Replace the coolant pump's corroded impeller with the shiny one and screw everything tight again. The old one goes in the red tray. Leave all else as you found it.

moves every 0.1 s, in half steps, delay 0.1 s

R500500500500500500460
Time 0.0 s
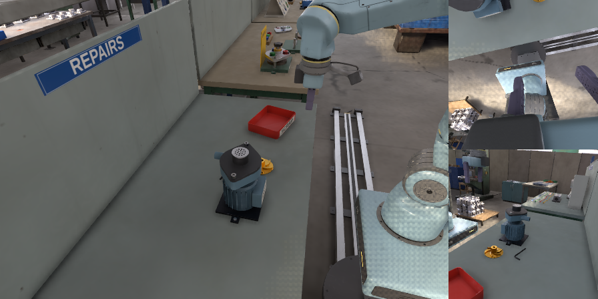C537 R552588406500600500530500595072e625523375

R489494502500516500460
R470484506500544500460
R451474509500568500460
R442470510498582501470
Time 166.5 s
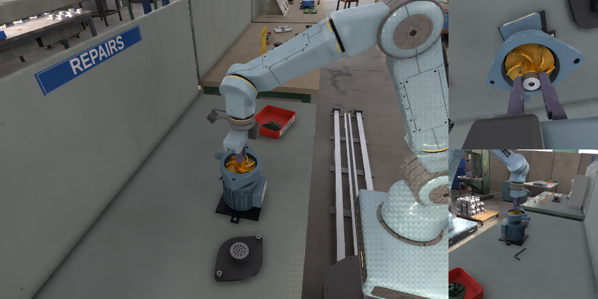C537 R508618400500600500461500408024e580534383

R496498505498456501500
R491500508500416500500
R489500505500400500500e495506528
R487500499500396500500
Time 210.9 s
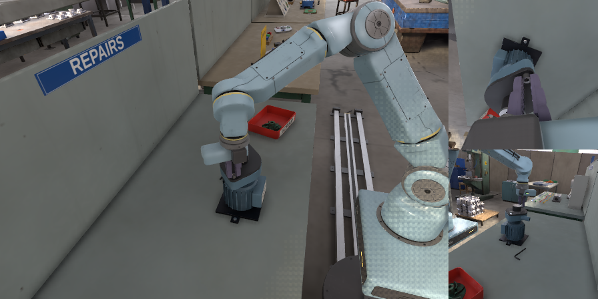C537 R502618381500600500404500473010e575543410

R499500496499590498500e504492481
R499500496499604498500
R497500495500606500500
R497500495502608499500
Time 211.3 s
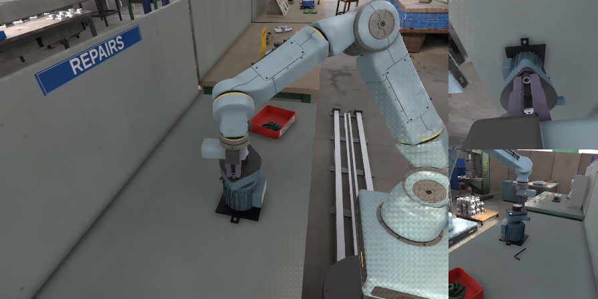C537 R503618380500600500407500536010e576541404

R495500496501606497500
R493500497501604497500e497496478
R493500497500608500500
R493502500500606500500
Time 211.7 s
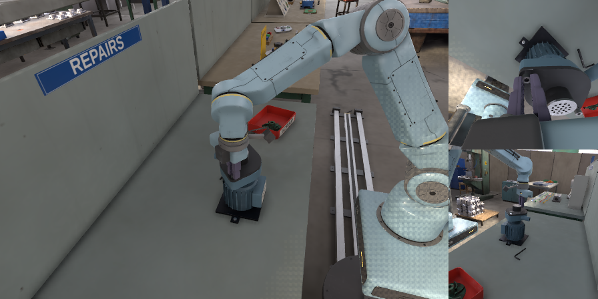C537 R502618380500600500462500593010e576539398

R493502500502606499500
R491502501501606497500
R492502503499606498500
R493502504500608500500e499498484
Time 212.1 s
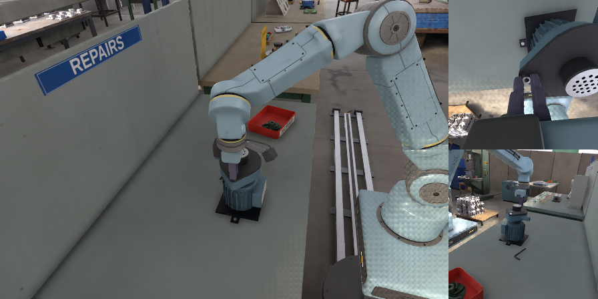C537 R501618379501600500541500591010e575538392

R493502504500606500500
R495502506500606500500
R495502506502600499500
R497502507501590497500
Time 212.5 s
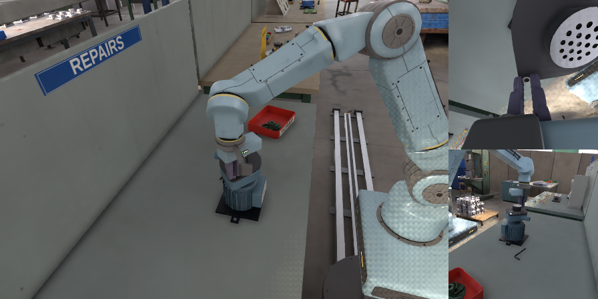C537 R500618380500600500594500534010e575538388

R497502507500574500500
R498502504500554500500
R498502504500542500500
R498502504500540500500
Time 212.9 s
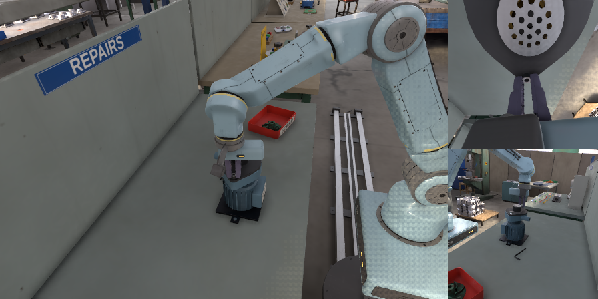C537 R500618381500600500599499488010e575538386

R500500500500486500500
hold
hold
hold
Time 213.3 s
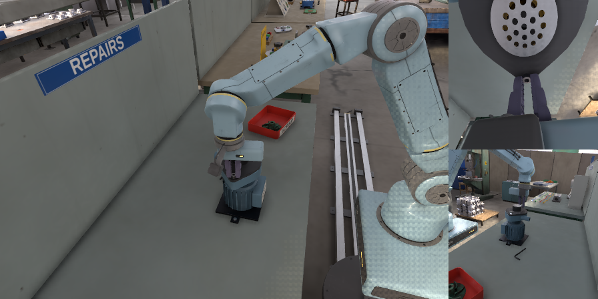C537 R500618381501600499599499486010e575537385

hold
R498500501501508502500
R498500501501518502500
R498500501503524501500
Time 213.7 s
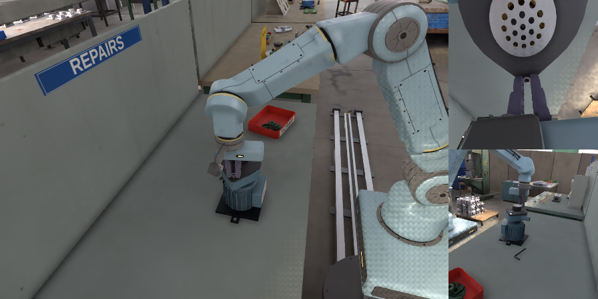C537 R500618381500600500598500481010e575537385

R500500500500526500500
R500500500500524500500
R500500500500522500500
R500500500500516500500
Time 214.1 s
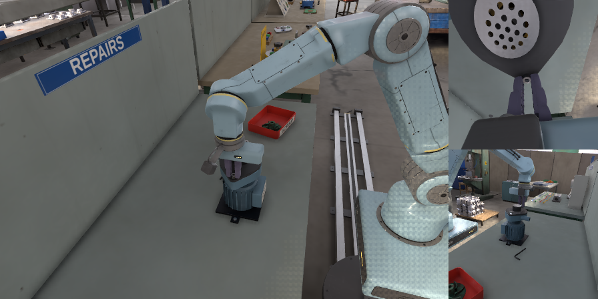C537 R500618381500600501594500467011e575537384

hold
hold
R498500501500502500510
R497498499500496500509
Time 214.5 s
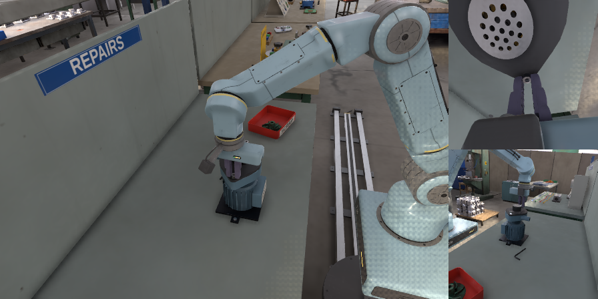C537 R500618381500600500593500462011e575537384

R494488499500472500500
R493476500500446500500
R496468498500422500500
R501464497500406500500
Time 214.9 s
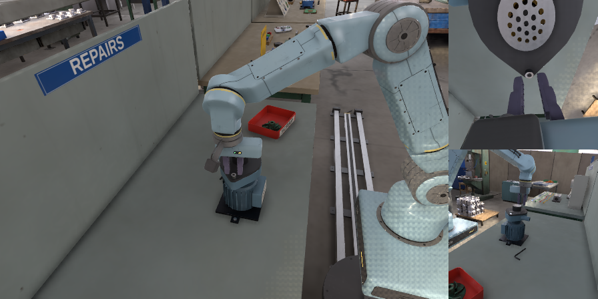C537 R499614381500600500600500499020e575537385

R506472505499402503500
R508482516499402503500
R514492524500404500500e513496530
R517496529500404500500e515496533
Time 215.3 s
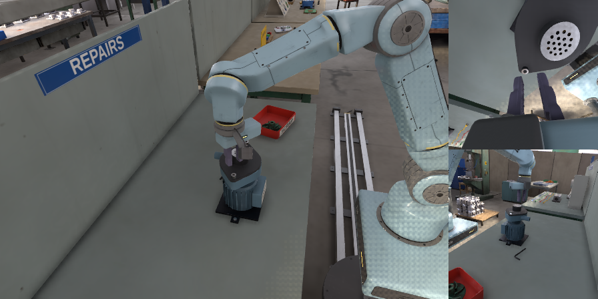C537 R501609384500600500574500567020e579536390

R519498535501404502500
R519500535501406502500
R519500535500406500500
R520500537500408500500
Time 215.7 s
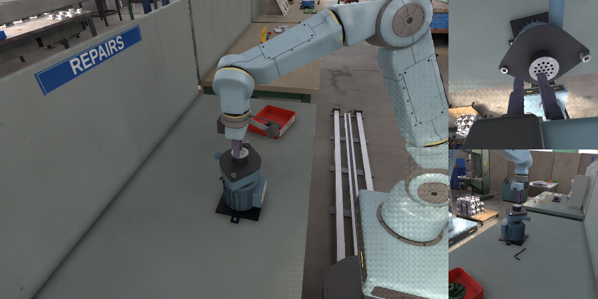C537 R505609391500600500511500599020e583535396

R521500539501408502500
R520500540501408502500
R518500541501408502500
R519500543501406502500
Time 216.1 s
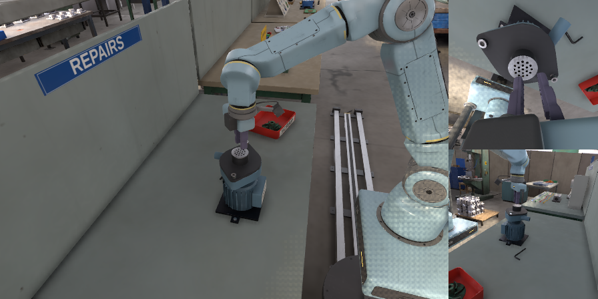C537 R509609400500600500444500583020e587534402

R519498545500408500500
R516500545500408500500e517506536
R515504543501404502500e515508540
R513510540501404502500
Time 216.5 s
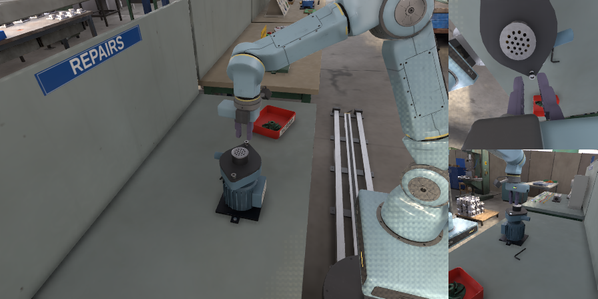C537 R513610410500600500404500526020e591535409

R510516532500406500500
R505524521500418500500
R500526510500438500500
R499528506500466500500
